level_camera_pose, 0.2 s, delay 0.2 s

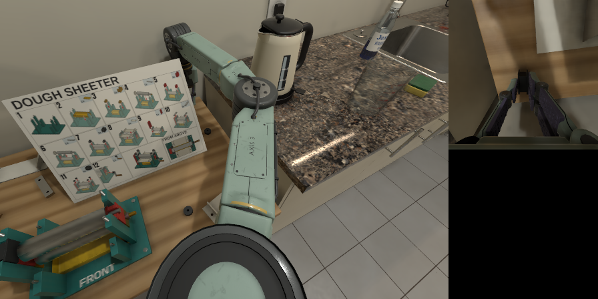R -142 503 644, 0 100 0, -94 0 -34, 19. Base. Head 2 52. Camera 1339, 0 79 62, 100 0 0
R464626411500600500406500466019 B500500500 E500500

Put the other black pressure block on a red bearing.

R465624411500600500406500466009
